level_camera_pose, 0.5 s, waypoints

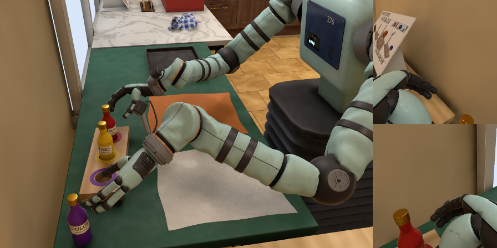R -195 498 824, -53 58 -62, -76 0 65, 51, tips 12 7 105, 18 71 105, 3 71 105. L -162 445 458, -81 58 9, 11 0 99, 71, tips 13 3 104, 18 -80 105, 3 -81 105. Base. Camera 604, 0 55 83, 100 0 0
R451624456447558438424500565051t500500500i500500500m500500500 L459611365419558509511500599071t500500500i500500500m500500500 B500500500

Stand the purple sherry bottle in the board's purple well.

R453623458447558438424500565052i500501500m500499500 L459614365419558509511500599058t500493500i500506500m500507500
